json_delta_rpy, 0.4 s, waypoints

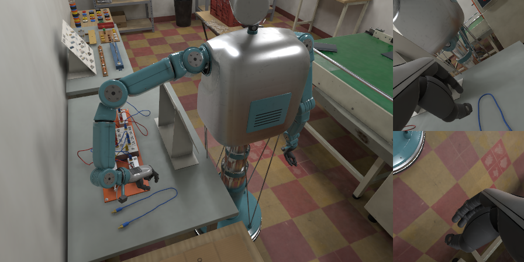R -22 -415 569, -68 -22 -70, 73 -11 -67, 25, tips 15 27 124, 21 67 125, 4 67 126. L -139 473 935, 6 -32 -95, -34 89 -32, 14, tips 15 -26 124, 15 -66 126, 6 -44 74. Base. Camera -797 554 1795, 69 -28 -67, -36 -93 2

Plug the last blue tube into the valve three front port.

{"right": {"thumb": {"thumb_x": 0.1, "thumb_y": -0.2, "thumb_z": 0.0}, "index": {"index_x": 0.0, "index_y": 0.2, "index_z": 0.0}, "middle": {"middle_x": 0.0, "middle_y": 0.3, "middle_z": -0.7}}, "left": {"position": {"x": 10.2, "y": 54.0, "z": -6.4}, "rotation": {"roll": 16.9, "pitch": -11.0, "yaw": 15.4}, "grip": 0.15, "thumb": {"thumb_x": 0.1, "thumb_y": 0.0, "thumb_z": 0.0}, "index": {"index_x": -0.4, "index_y": -0.1, "index_z": -0.7}, "middle": {"middle_x": -0.1, "middle_y": 0.7, "middle_z": -0.3}}, "base": {"forward": 0.1, "left": 0.0, "turn_left": 0.0}}
